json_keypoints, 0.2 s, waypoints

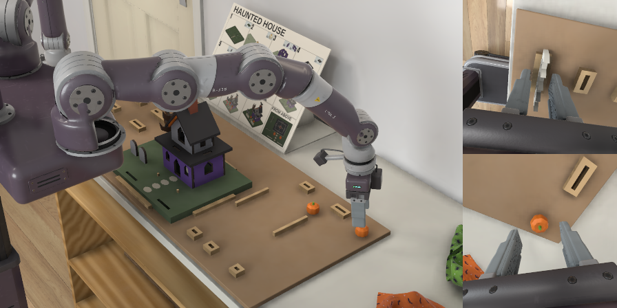R 585 -398 75, 9 -4 -100, 78 63 5, 55. L 280 463 50, 0 0 -100, 100 1 0, 28. Base. Camera -433 -1339 1107, 49 69 -54, 81 -59 -2
{"right": {"points": [574.1, -394.2, 194.4, 555.8, -422.0, 73.1, 614.3, -374.9, 76.8]}, "left": {"points": [279.7, 463.5, 169.8, 303.6, 463.7, 49.8, 255.6, 463.3, 49.8]}, "base": [0.0, 0.0, 0.000]}

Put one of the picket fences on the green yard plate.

{"right": {"points": [574.0, -394.1, 194.1, 555.7, -421.9, 72.9, 614.1, -374.8, 76.6]}, "left": {"points": [279.8, 463.5, 169.8, 289.7, 463.5, 49.8, 269.6, 463.3, 49.9]}}
